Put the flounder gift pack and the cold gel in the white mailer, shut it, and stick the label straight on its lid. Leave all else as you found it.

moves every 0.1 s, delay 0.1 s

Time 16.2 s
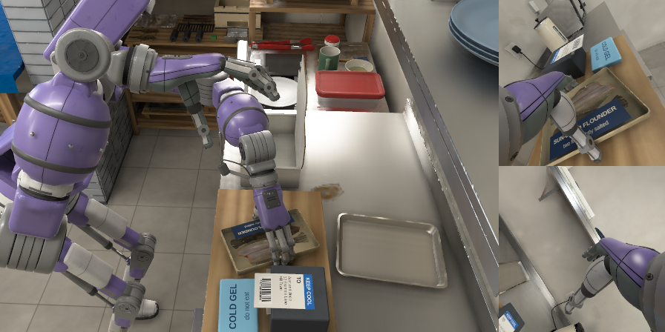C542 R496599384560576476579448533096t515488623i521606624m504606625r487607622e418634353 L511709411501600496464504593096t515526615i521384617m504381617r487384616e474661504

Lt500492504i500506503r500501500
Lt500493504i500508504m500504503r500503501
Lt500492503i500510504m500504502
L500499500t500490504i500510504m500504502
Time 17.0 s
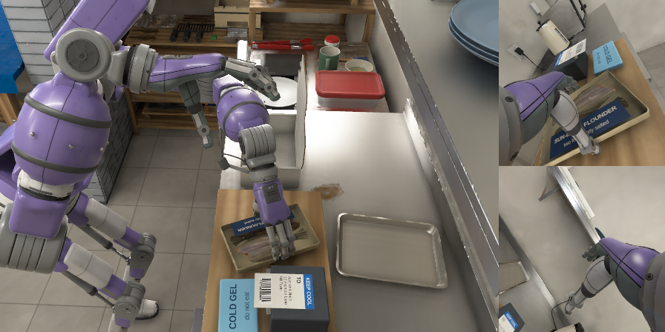C542 R496599383560576476579448533096t515488623i521606624m504606625r487607622e418634353 L510702413502600496462505592096t515516620i521393622m504388621r487387618e475657507

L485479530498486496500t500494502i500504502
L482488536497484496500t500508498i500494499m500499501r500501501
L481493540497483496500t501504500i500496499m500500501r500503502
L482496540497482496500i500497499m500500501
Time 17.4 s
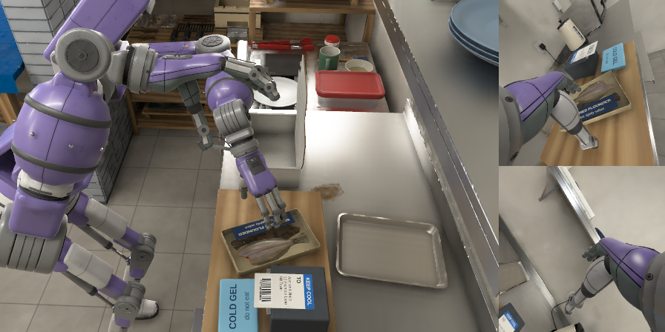C542 R496599384560576476579448534096t515488623i521606624m504606625r487607622e418634353 L502695430511599493440512579096t515517620i521391622m504389623r487389619e475650525

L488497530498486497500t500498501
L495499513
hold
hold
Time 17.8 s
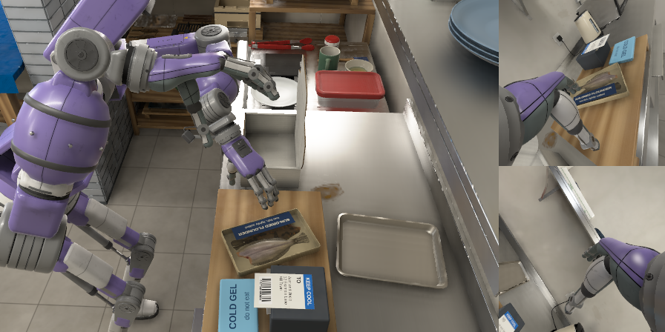C542 R496599384560576476579448533096t515488623i521606624m504606625r487607622e418634353 L500694435514599493433515573096t515516621i521391622m504390623r487390620e474649533

L505502490501504501500t500506497i500493497m500494497r500494496
L509504481501508502500t500510494i500488492m500489492r500488492
L512506474502511503500t502515490i500485489m500487490r500484489
L513506471502511503500t500511492m500489492r500490493
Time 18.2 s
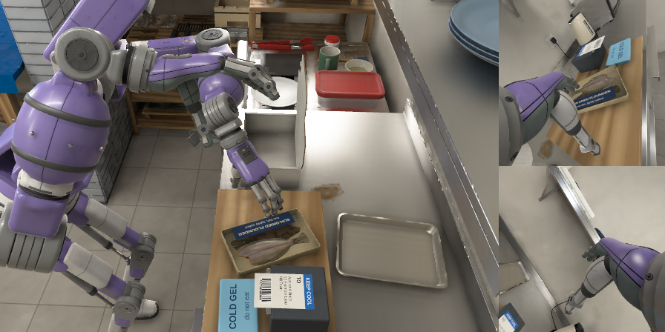C542 R496599384560576476579448533096t515488623i521606624m504606625r487607622e418634353 L503696428510599494441511580096t516526615i521380615m504380616r487379612e475650526

L513507470502512503500r500495496
L513507472502512503500t499502498
L513507472502512503500r500499499
L512509473502511503500
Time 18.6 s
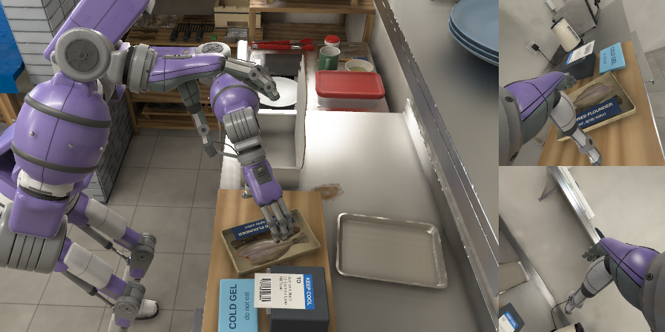C542 R496599384560576476579448533096t515488623i521606624m504606625r487607622e418634353 L508699416503600496456505590096t515533610i521375611m504374612r487374608e475654511

L509514481501508502500
L505518490500504500500
L503520497e499508495
L501518500
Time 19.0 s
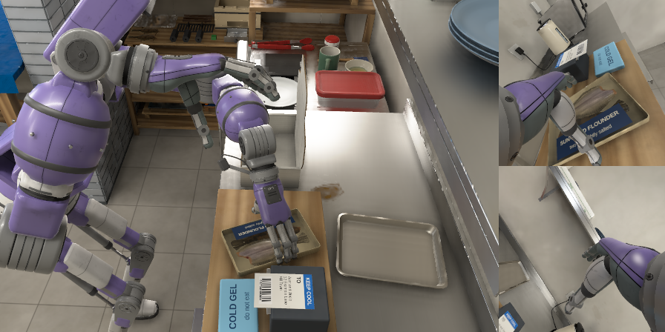C542 R496599384560576476579448533096t515488623i521606624m504606625r487607622e418634353 L511706410501600497463503593096t515533610i521375611m504374612r487373608e474659503

L500510500500500500500
hold
L500500500
hold
Lt500497503i500502502m500503503r500503502
Lt500491506i500507506m500509507r500508507
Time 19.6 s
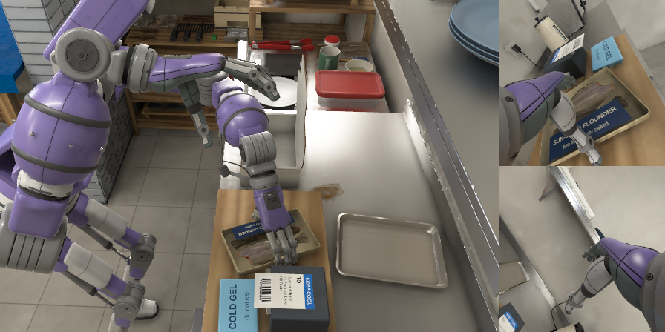C542 R496599384560576476579448533096t515488623i521606624m504606625r487607622e418634353 L511709410501600497463503593096t515532611i521375611m504374613r487374608e474660503

Lt500488508i500511509m500513509r500512509
Lt500497503i500512508m500513508r500512508
Lt500504497i500507504m500503501r500506504
Lt500500499i500502500m500499498r500501500
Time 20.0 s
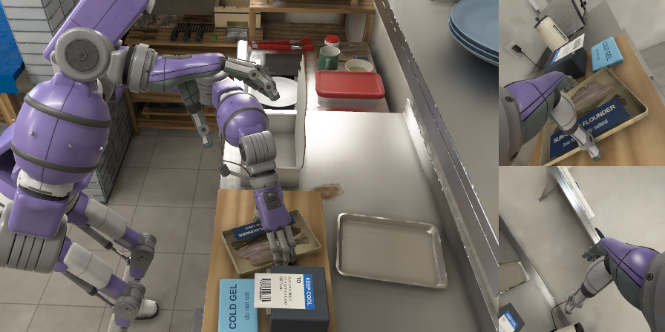C542 R496599384560576476579448533096t515488623i521606624m504606625r487607622e418634353 L511708410501600497463504593096t515528615i521383618m504385621r487385617e474660503

Lt500494502i500501499m500498497r500501500
Lt500490505i500502500m500502500r500502501
Lt499491505r500501501
Lt499492504i500506503m500505503r500503501
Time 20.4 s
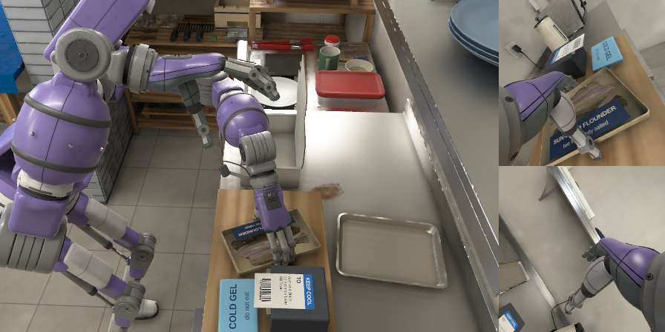C542 R496599384560576476579448533096t515488623i521606624m504606625r487607622e418634353 L511709410501600497463503593096t516523616i521384617m504385619r487385617e474660503

Lt499492503i500508504m500506503r500505502
L500500500t500490503i500508504
L500495500t500491503i500509504m500506502
L500490500r500505502
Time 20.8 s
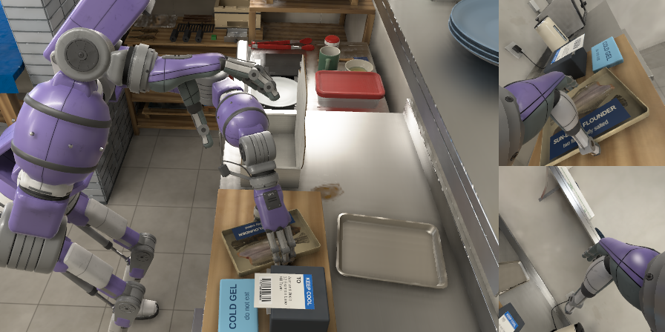C542 R496599384560576476579448533096t515488623i521606624m504606625r487607622e418634353 L511708410501600497463504593096t516521617i521385619m504386621r487386618e474660503

L500486499t498493503
L500485500
L500485500
L500487500
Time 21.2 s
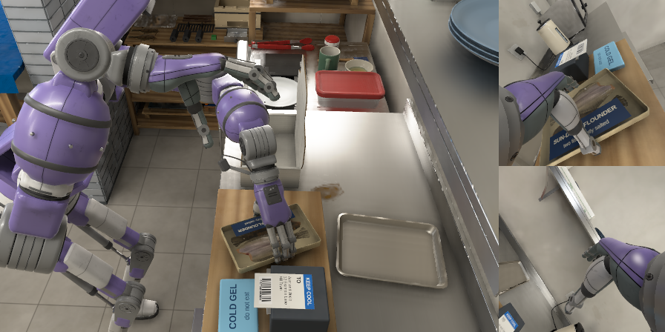C542 R496599384560576476579448533096t515488623i521606624m504606625r487607622e418634353 L511703410501600497463503593096t516522618i521386619m504387621r487387618e474657503

L500492500
hold
hold
L495494508499496499500t497492502i500507503r501505502
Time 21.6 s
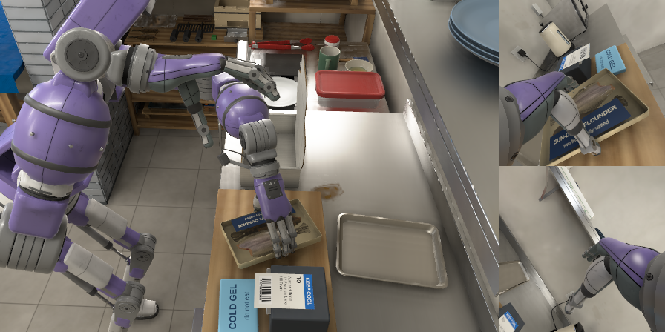C542 R496599384560576476579448533096t515488623i521606624m504606625r487607622e418634353 L511700410501600497463503593096t516522618i521386619m504387621r487387618e474656503

L490488516499491498500
L486488525498488497500e505483535
L483492530497486496500e503483539
L482494533497484496500t497494502m501505501r500507502e501486538
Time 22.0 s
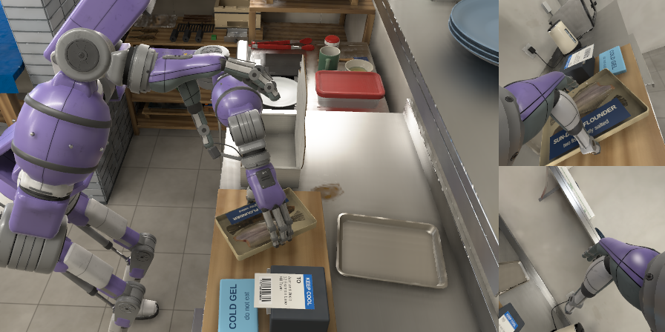C542 R496599384560576476579448533096t515488623i521606624m504606625r487607622e418634353 L506696418506600495451507587096t516520618i521385619m504387621r487387618e475650517

L482494533497484496500e499490533
L484495534497484497500e497491532
L486492536497484497500
L490491539497484496500
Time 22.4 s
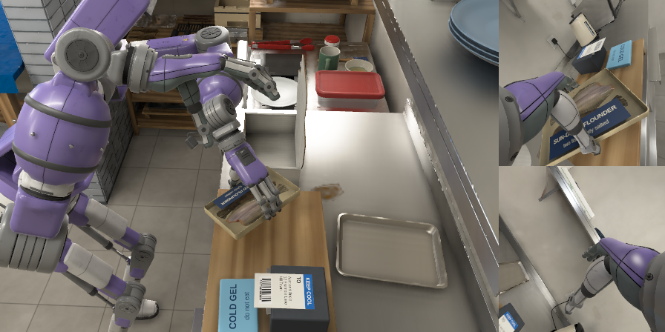C542 R496599384560576476579448533096t515488623i521606624m504606625r487607622e418633353 L499693435515599492430516569096t516521618i521385619m504387621r487387618e474646532

L495492540498484496500
L500493542498483497500
L503496543498484497500e492497529
Re503502501 L506499545498484496500e490499530
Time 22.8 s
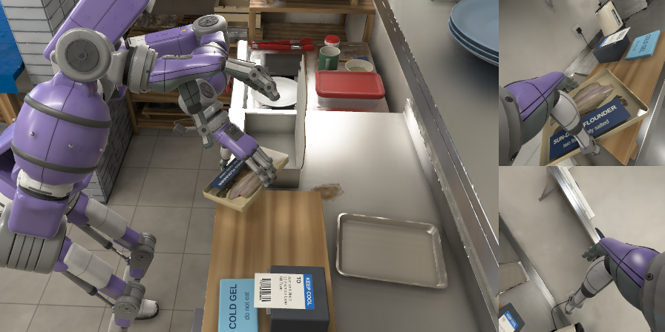C542 R496599384560576476579448533096t515488623i521606624m504606625r487607622e418634353 L498690451522597492418523552096t516521618i521385619m504387621r487387618e471645545

L508501544498484496500e489502530
L511500545497484496500t496494502r501506502
L513501545498484497500
L515499544498485497500
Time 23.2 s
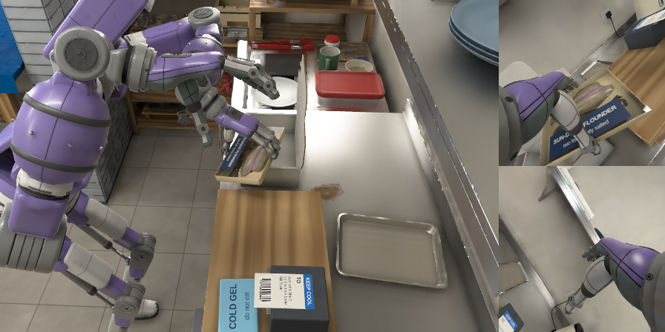C542 R496599384560576476579448533096t515488623i521606624m504606625r487607622e418634353 L502690471530595494409530530096t515522618i521386619m504387621r488387618e465647559

L517496543498486496500e484502528
L518496542498487497500e483500526
L518497540498488497500e484503521
L514501530499491497500e488504516
